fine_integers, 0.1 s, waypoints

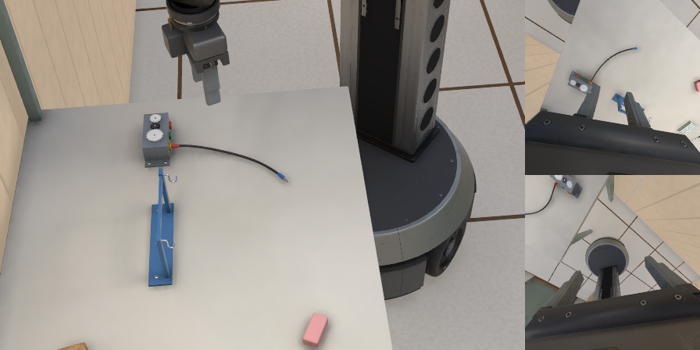R 356 -151 288, 0 0 -100, 0 -100 0, 110. L 579 79 186, -1 1 -100, 52 85 0, 44. Camera 1246 728 1031, -51 -43 -75, -59 81 -6
35645,-15107,28786,31415,-1,-1,11000,57910,7940,18610,-8500,-30152,-56,4374

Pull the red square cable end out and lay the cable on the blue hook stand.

35629,-15069,28787,31418,-1,-3,11000,58242,3822,14592,-10733,-29495,33,3774
